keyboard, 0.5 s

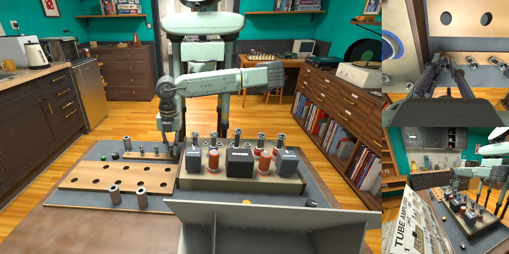R -85 452 652, 0 100 0, -100 0 8, 19. Base. Camera 514, -1 48 88, 100 2 0

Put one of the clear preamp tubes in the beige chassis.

> d28 r68 s1 q2 x19
